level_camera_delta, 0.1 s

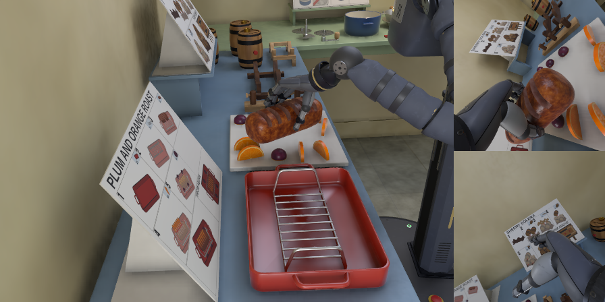R 133 161 1424, -53 35 -77, -83 -5 55, 96, tips 15 -12 123, 21 106 124, 4 106 125, -13 107 122, -28 104 102. L 123 464 976, -43 90 -5, 47 18 -87, 75, tips 18 -2 125, 21 -92 125, 4 -93 125, -12 -94 121, -28 -89 109. Base. Camera 591, -3 50 87, 100 6 0

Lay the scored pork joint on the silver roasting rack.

R501500500500500500500 L502493462499482500486t496462495i500518500m500511499r500507500l500500500 B500500500
